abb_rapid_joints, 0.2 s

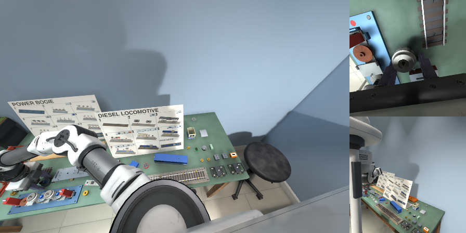R joints -36 89 -112 54 -77 72 3, 555 583 22, 0 0 -100, 100 -8 0, 44. Torso joints 684. Base. Camera 248 -18 675, 66 -16 -73, -23 -97 0
MoveAbsJ [-36.4,89.4,-111.8,53.7,-77.0,72.4,3.0], vmax, fine, tool0;
g_MoveTo 44.3;
Set_torso [684.2];
Set_base [0.0,0.0,0.0];

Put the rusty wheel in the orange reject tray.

MoveAbsJ [-35.6,91.7,-110.9,55.5,-76.2,74.1,3.6], vmax, fine, tool0;
Set_base [0.0,0.2,0.0];
